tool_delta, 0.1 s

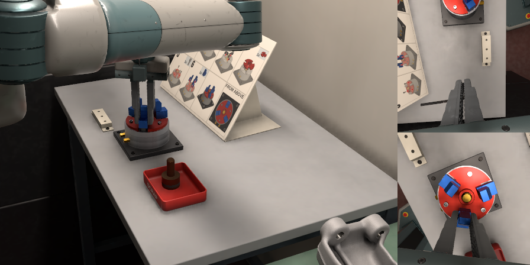R -132 640 1246, 0 100 -1, 100 0 -10, 23. L -215 510 1497, 0 100 -1, -88 0 -48, 4. Base. Camera 735, 1 48 88, 100 -1 0

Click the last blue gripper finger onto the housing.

R500499511500500500477 L500500500500500500496 B500500500
